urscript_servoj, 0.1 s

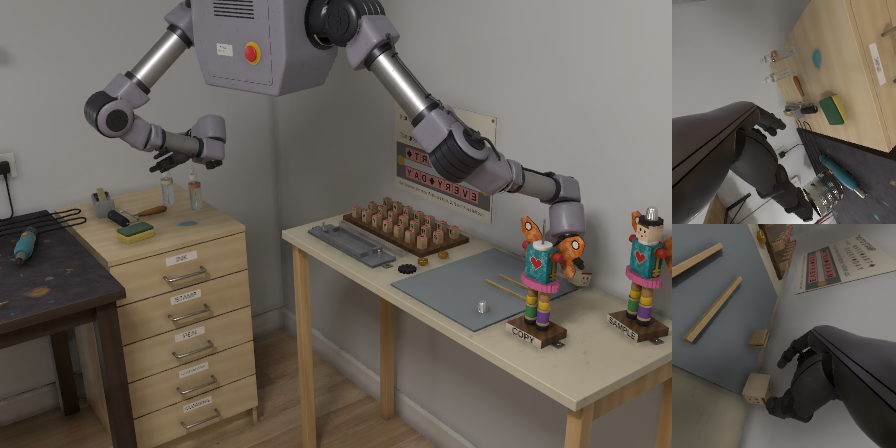R joints -6 47 66 111 -38 -130, 425 -565 875, 56 -27 -78, 50 86 7, 26, tips 16 18 124, 23 75 126, 5 43 74, -11 40 66, -27 38 59. L joints -55 15 122 -48 -92 32, 23 484 1012, -69 59 -42, -71 -66 24, 96, tips 15 12 123, 26 -105 124, 5 -106 125, -16 -106 122, -40 -102 103. Torso joints 788. Base. Camera -1198 -1245 1643, 70 61 -37, 65 -76 -3
servoj([-0.1048, 0.8169, 1.1491, 1.9374, -0.6663, -2.2704]) # right
rq_move(185) # right
set_thumb([0.016, 0.018, 0.124]) # right
set_index([0.023, 0.075, 0.126]) # right
set_middle([0.005, 0.043, 0.074]) # right
set_ring([-0.011, 0.040, 0.066]) # right
set_little([-0.027, 0.038, 0.059]) # right
servoj([-0.9617, 0.2650, 2.1349, -0.8328, -1.6082, 0.5663]) # left
rq_move(0) # left
set_thumb([0.015, 0.012, 0.123]) # left
set_index([0.026, -0.105, 0.124]) # left
set_middle([0.005, -0.106, 0.125]) # left
set_ring([-0.016, -0.106, 0.122]) # left
set_little([-0.040, -0.102, 0.103]) # left
set_torso([0.788])
set_base([0.000, 0.000, 0.0000])

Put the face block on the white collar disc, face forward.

servoj([-0.0875, 0.8045, 1.1147, 1.9637, -0.6728, -2.3127]) # right
servoj([-0.9615, 0.2652, 2.1350, -0.8316, -1.6088, 0.5659]) # left
set_base([0.000, 0.000, -0.0001])
